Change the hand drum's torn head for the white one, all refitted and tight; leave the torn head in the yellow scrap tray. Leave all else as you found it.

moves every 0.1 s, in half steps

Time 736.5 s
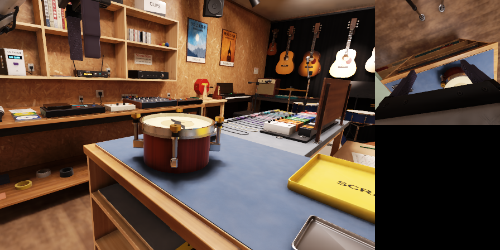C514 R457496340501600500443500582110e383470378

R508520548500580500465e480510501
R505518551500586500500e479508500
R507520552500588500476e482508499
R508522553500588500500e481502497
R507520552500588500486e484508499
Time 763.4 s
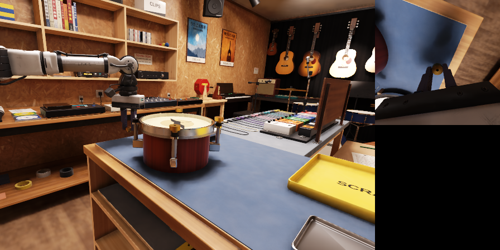C514 R447555435500600500404500529026e373499383

R497544503500516500500
R499522501500506500500
hold
hold
R500500500500500500511
hold
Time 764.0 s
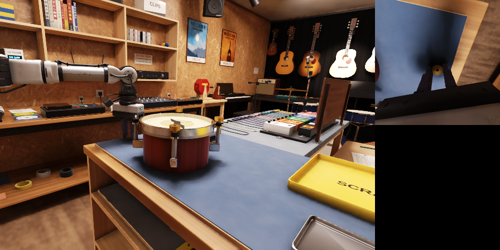C514 R447562435500600500407500537026e373503383

hold
hold
hold
hold
R500488500
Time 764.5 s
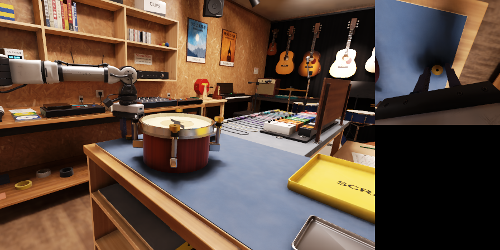C514 R447561435500600500407500537037e373503383

R500474500
R501460499500506500500e503472500
R503448494500516500500
R504428490501532501500
R505412486500544500497
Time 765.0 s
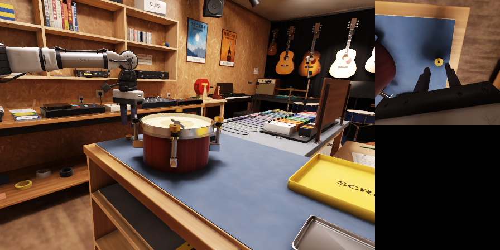C514 R447546434500600500415500552037e373496383

R510404477500550500500e503454494
R514410467500556500500e507454495
R522426447500560500500e503464494
R529446429500562500500e501476496
R533470416499560501500e501490499
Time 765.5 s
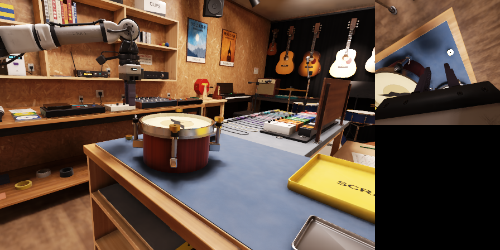C514 R452527422500600500449500586034e373486381

R537490409499554501500e503496500
R538502408500550500500
R536506413500546500500
R529506429497538500500
R522504447497528500500
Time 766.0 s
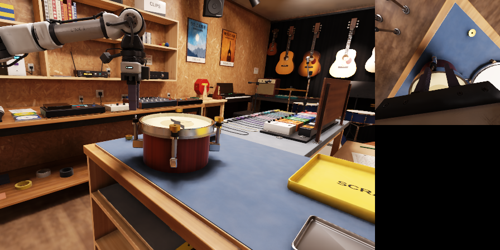C514 R462527398500600500495500600034e376487382

R510502471500514500500e503496500
R502500491500504500500
hold
hold
hold
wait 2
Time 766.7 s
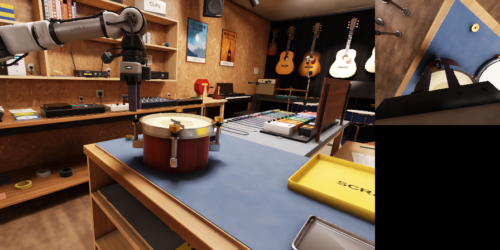C514 R463527396500600500499500600034e376487382

R500518500
R500536500
R500540500
R500534500500500500466
R500520500
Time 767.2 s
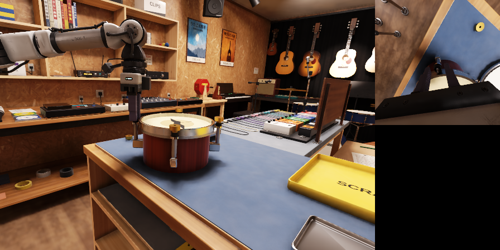C514 R463534396500600500499500600034e376491383

hold
hold
hold
hold
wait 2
R500488500
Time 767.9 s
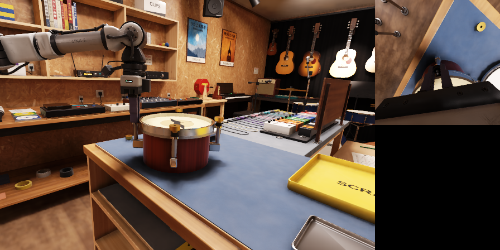C514 R463535396500600500499500600016e376492383

R500476500
R500468500e503478497
R500466500e501472496
R500464500e500460492
R500468500e497456489
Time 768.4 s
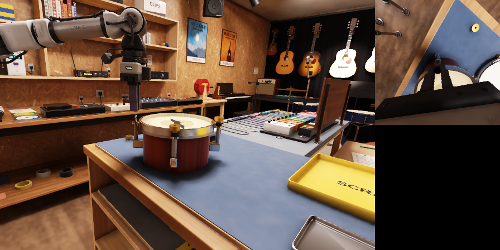C514 R463527396500600500499500600016e376485382

R500482500e497470492
hold
hold
hold
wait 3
R495500523500512500500
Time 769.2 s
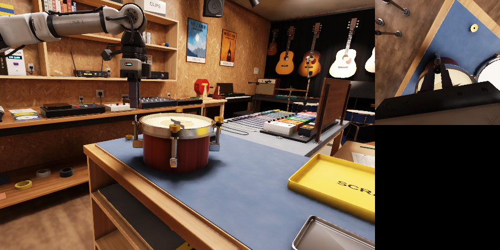C514 R463525396500600500500500600016e376481381

R488500549500526500500
R482500573501540499500
R480504584501550499500e502514504
R478522589501558499500e507520507
R480542582503564500500e506532508
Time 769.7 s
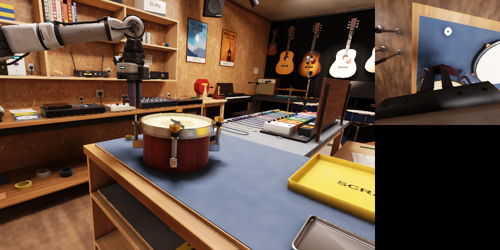C514 R458528417500600499543501590016e376486382

R484566564503566500500e503542508
R491584543503564500500e499546507
R494594524501560499500e495554506
R495596514500554500500e494548503
R498590509500546500500
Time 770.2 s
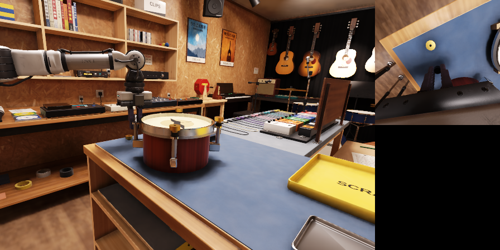C514 R455552426500600499584500554016e376499384

R499576507501538499500
R500556506501524499500
R499538501501510501500
R500520500
R500506500500500500500
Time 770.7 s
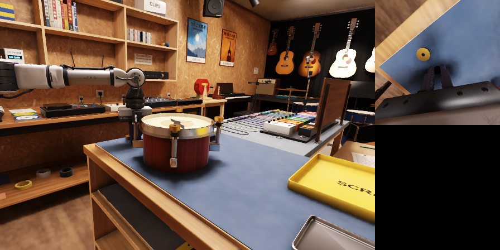C514 R455563427500600500592500540016e376507384

hold
hold
R500500500500500500511
hold
hold
hold
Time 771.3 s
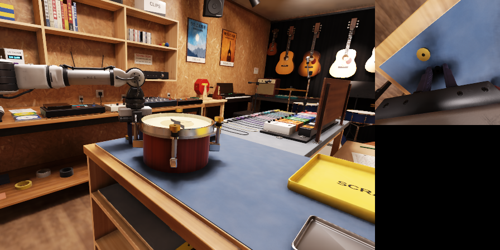C514 R455563427500600500592500540027e376507384

hold
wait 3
R500488500
R501474499500502500500
R506456497500508500500e503474500
R510442495500514500505e511464502
